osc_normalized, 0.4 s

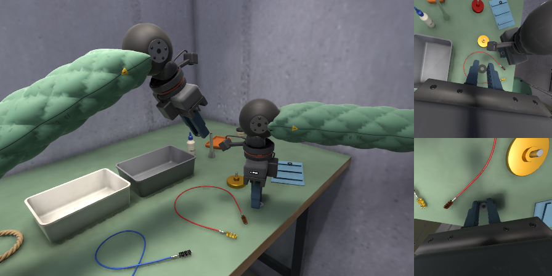R 689 8 12, 0 0 -100, 91 -41 0, 19. L 719 138 193, 29 -42 -86, -82 -57 0, 19. Camera 172 168 387, 93 -8 -36, -10 -99 -4

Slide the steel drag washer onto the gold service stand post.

[-0.003, -0.011, 0.005, 0.173, -0.073, 0.003, 0.83, 0.001, 0.001, -0.002, 0.000, 0.000, 0.000, 0.69]
